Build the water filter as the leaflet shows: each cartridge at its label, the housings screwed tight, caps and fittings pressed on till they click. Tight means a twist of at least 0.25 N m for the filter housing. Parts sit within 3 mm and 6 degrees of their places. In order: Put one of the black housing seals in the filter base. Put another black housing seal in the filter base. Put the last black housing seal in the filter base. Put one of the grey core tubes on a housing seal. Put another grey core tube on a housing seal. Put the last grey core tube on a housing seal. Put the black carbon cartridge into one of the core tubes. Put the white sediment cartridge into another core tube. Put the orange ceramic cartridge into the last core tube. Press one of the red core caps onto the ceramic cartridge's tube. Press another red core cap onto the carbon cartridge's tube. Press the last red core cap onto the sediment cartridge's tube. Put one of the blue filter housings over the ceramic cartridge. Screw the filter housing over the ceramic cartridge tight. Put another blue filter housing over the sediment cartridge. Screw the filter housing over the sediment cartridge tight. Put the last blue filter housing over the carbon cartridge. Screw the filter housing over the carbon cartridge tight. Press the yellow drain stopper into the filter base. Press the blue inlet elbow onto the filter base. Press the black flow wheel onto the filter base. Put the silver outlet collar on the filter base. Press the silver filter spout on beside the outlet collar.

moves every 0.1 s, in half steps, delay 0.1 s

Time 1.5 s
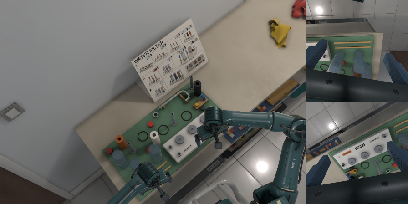C561 R520810369500600499408500460110e594767360 L462812322500600501408501460110e409770270

hold
R500494500 L500494500
R500482500e500482500 L500482500e500482500
R500470500e500468500 L500470500e500468500
R500470500e500466500 L500470500e500466500
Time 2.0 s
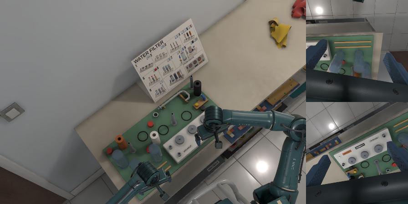C561 R520807369500600499408500460110e594766360 L461810322500600501408501460110e409769269

R500482500e500480500 L500482500e500480500
hold
hold
hold
hold
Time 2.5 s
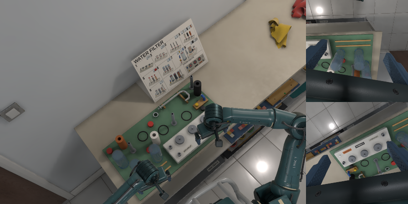C561 R520804369500600499408500461110e594761360 L462806322500600501408500460110e409764269

R496500496498502502500
R490502490494504508500
R482502484490508512500
R476502480486512516500
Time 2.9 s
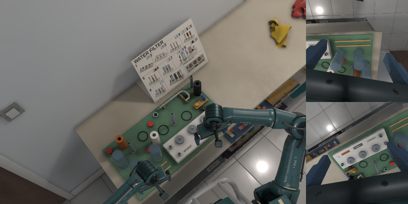C561 R519804368497600497407496462110e594761360 L461806322500600501408501460110e409764269

R468500474482516520500e510506502
R464496468476518524500e514508502
R458490461470522528500e516512504
R453484457464528532500e518516506
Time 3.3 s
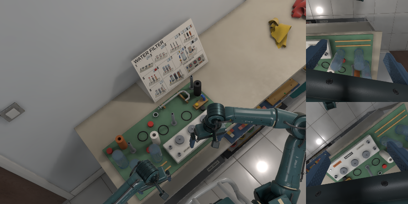C561 R512804362481597483406477476110e596763361 L462806322500600501408501460110e409764269

R447474455458534531500e518518506
R445460455452538533500e520520506
R445448457444540533500e522522504
R446434463436544533500e524522504
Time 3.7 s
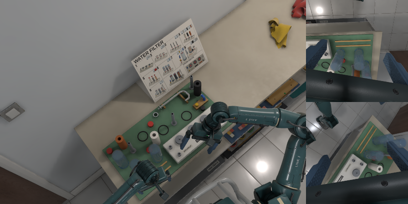C561 R501797353454581463412454511110e599766362 L461806322500600501408501460110e409764269

R448420475428548531500e526526504
R452408489420550531500e528528504
R458400507412552529500e528530504
R468396528404552525500e530530502
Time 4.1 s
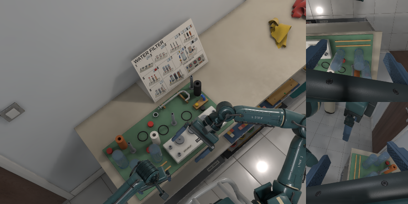C561 R491780349424543451435458563110e604771363 L461806322500600501408501460110e409764269

R479396550396552523500e530532502
R491402574388550523500e532532500
R505416598382550521500
R519436616378548519500
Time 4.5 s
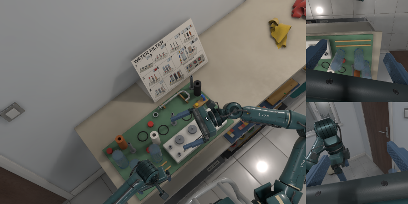C561 R487760360405498469469515594110e610777363 L462806322500600501408501460110e409764269

R532460630374546518500
R542490639372544518500
R554520641372544518500
R564552633372544518500
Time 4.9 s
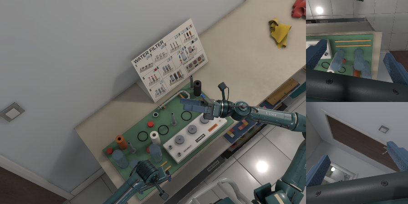C561 R494754388404478515489585552110e617783362 L462806322500600501408501460110e409764269

R573580619372544518500
R579608601372546518500
R583628577376546517500
R585640549382548513500e526530486
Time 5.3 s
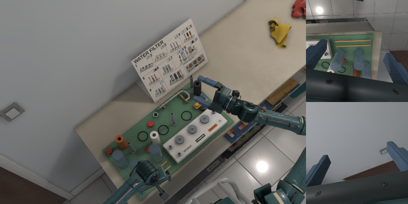C561 R509772411418502557480593468110e624789359 L462806322500600501408501460110e409764269

R588644523388548509500e524530486
R590642499396548503500
R590632479404548499500
R588618463412548495500
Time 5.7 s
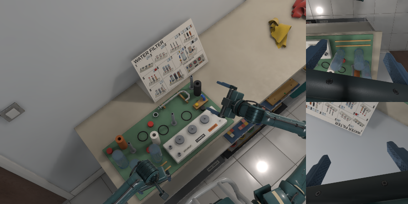C561 R528802414439548563456545423110e629795356 L462806322500600501408501460110e409764269

R589602453420548491500
R587586447430544485500e512516490
R583570447438540483500
R581554449446536481500
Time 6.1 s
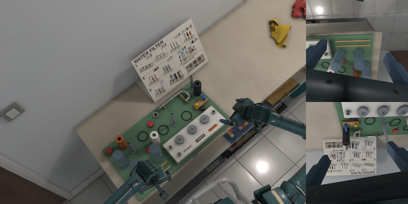C561 R546822404462582544431507428110e633798353 L462806322500600501408501460110e409764269

R575538451454532479500
R571526455460528480500
R565518459466524482500e504510496
R556512463470522482500
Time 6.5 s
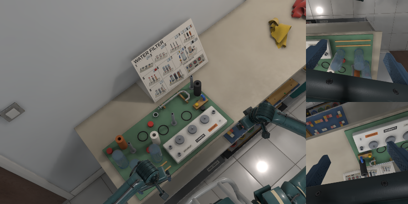C561 R562829393482596521417497445110e636799350 L461806322500600501408501460110e409764269

R550508469476518484500
R542504475480514486500
R536502476484512488500
R528500480486510490500
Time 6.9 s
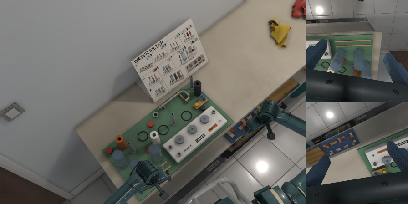C561 R572831387494600506410498456110e637801349 L462806322500600501408501460110e409764269

R520498486490506492500
R512498492494504494500
R506500496
hold
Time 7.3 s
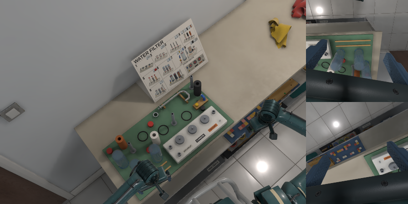C561 R576830384500600501408500460110e637801349 L462806322500600501408501460110e409764269

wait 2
R500500500498500500500 L498500500
L490504502500502498500
L476510508502504496500e480528496
L456516511504506494500e468550492
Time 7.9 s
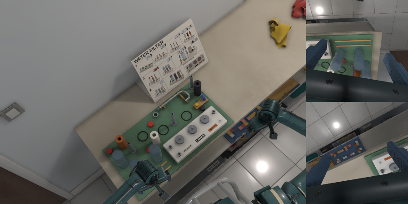C561 R576830384500600500408500460110e637801349 L461807322501600501408501460110e408765269

L438524511504508494500e462564484
L420534509504508494500e458578471
L406544503504504496500e460586462
L394552495e467584452
